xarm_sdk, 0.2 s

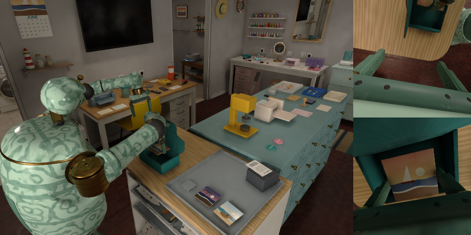R 549 51 103, 14 0 -99, 0 -100 0, 94. L 588 249 262, 1 -18 -98, -100 2 -1, 110. Base. Camera -107 -844 844, 60 67 -44, 73 -68 -3
right.set_servo_cartesian([549.2, 51.3, 102.9, 179.9, -7.8, -0.2])
right.set_gripper_position(726)
left.set_servo_cartesian([588.4, 248.8, 261.8, -179.2, -10.2, -91.5])
left.set_gripper_position(850)
base.move(0.0, 0.0, 0.0)

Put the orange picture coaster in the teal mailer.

right.set_servo_cartesian([551.4, 57.9, 102.8, 180.1, -8.3, -0.2])
right.set_gripper_position(683)
left.set_servo_cartesian([588.4, 248.0, 262.0, -179.1, -10.2, -91.6])
